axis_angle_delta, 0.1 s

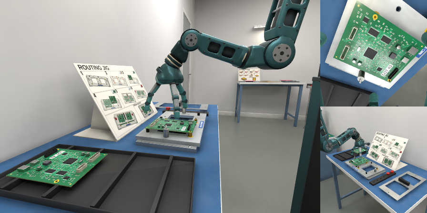R 462 19 99, 0 0 -100, -99 15 0, 148, tips 0 -87 151, 76 44 151, -76 44 151. Base. Camera 401 604 232, 16 -97 -21, -99 -16 -2

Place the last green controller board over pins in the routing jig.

position: 0.0 0.0 0.0; thumb: 0.0 0.1 0.0; index: 0.0 0.1 0.0; middle: 0.0 0.0 0.0
base: 0.0 0.0 1.5
